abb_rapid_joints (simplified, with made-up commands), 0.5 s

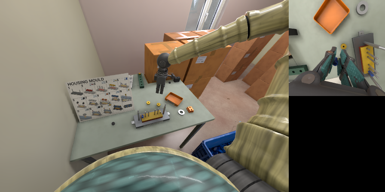R joints 142 42 29 122 115 57 -8, 616 -250 137, 0 0 -100, -87 49 0, 14. Torso joints 574. Base. Head -13 46. Camera 129 -19 624, 68 -16 -72, -23 -97 0
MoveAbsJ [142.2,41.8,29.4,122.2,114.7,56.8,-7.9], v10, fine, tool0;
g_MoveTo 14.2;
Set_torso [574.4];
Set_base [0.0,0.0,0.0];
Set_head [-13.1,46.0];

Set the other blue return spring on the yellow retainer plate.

MoveAbsJ [148.3,47.2,30.8,133.0,112.6,60.9,-21.2], v200, fine, tool0;
g_MoveTo 7.9;
Set_base [-0.1,0.0,0.0];
